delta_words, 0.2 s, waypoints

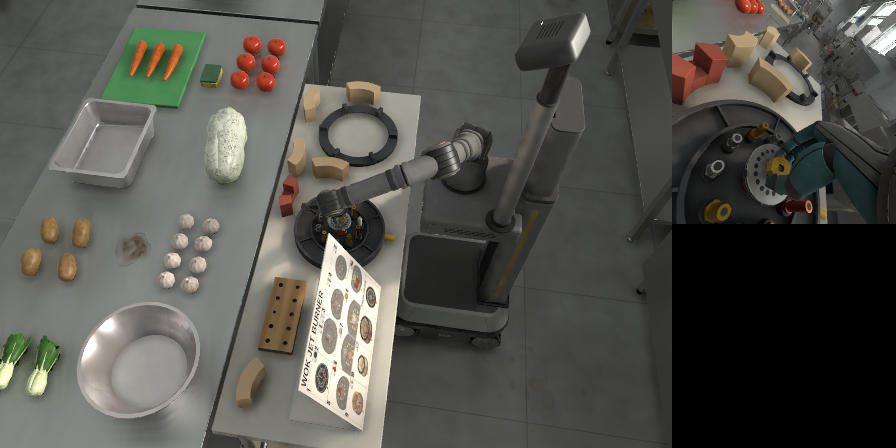R -12 1471 1011, -5 100 -7, 40 8 91, 21, tips 12 22 104, 18 55 105, 3 56 105. Base. Camera 1560, -1 83 56, 100 1 0

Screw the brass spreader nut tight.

R right 2 down 1 away 1 cw 24 tipright 1 close 15t502518494i499492497m501496498 B500500500
